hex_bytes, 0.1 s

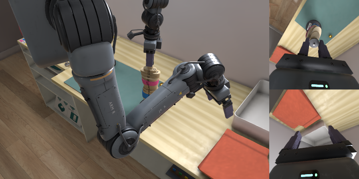R 269 661 648, 32 94 13, -37 0 93, 94. L 23 638 926, -8 100 1, 19 0 98, 33. Base. Camera 948, -5 65 75, 100 7 0

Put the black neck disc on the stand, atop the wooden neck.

8008008008008008000008008008008008008007D5800800800
